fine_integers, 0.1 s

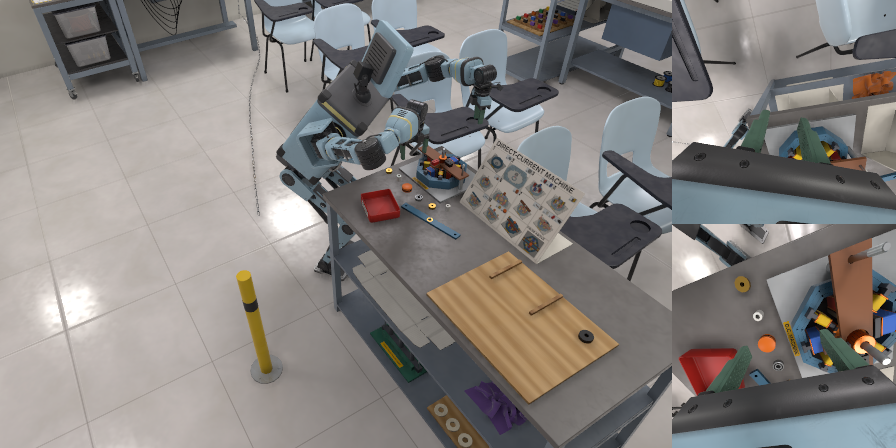R 439 -111 141, 0 0 -100, 64 77 0, 96. L 637 181 188, 1 -1 -100, 54 -84 1, 40. Base. Camera 956 -1867 1395, -34 66 -67, 91 42 -4
43893,-11147,14075,-10658,-29551,6,9595,63734,18127,18754,30081,8809,72,3995,0,0,0

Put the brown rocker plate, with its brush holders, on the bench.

46574,-9774,16075,-12962,-28664,123,10415,63737,18117,18730,30077,8808,74,3995,-1,4,2
